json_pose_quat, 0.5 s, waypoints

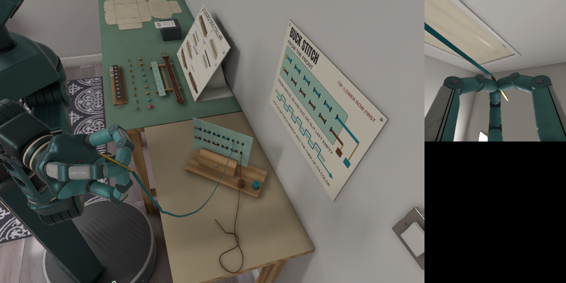R -71 -541 586, 19 -88 42, 7 44 89, 0, tips 0 -5 137, 10 6 137, -6 3 137. Base. Camera -194 -753 889, 56 37 -74, 59 -81 4
{"arm": {"position": [-0.071, -0.541, 0.586], "rotation": [0.844, 0.527, 0.101, 0.022], "gripper": 0.000, "thumb": [0.000, -0.005, 0.137], "index": [0.010, 0.006, 0.137], "middle": [-0.006, 0.003, 0.137]}, "base": [0.000, 0.000, 0.000]}

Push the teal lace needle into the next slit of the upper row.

{"arm": {"position": [0.013, -0.487, 0.468], "rotation": [0.823, 0.483, 0.297, 0.038], "gripper": 0.005, "thumb": [0.000, 0.009, 0.125], "index": [-0.008, -0.004, 0.122], "middle": [0.013, -0.007, 0.120]}, "base": [0.000, 0.000, 0.001]}
